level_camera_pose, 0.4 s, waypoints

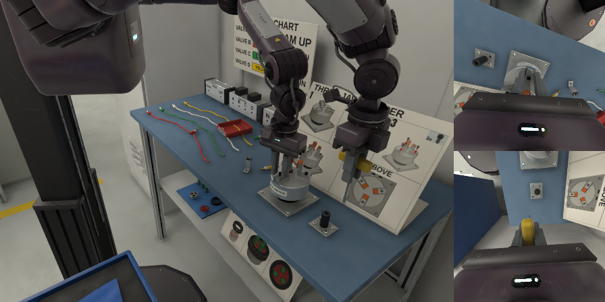R 258 365 514, 0 100 0, 80 0 60, 17. L 141 469 672, 0 100 -1, -76 1 66, 20. Base. Camera 581, 0 51 86, 100 0 0
R564591379500600500580500560017 L535617418500600499424501566020 B500500500

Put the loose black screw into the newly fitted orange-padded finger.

R564591379500600500580500560000 L535611419500600496422502562026
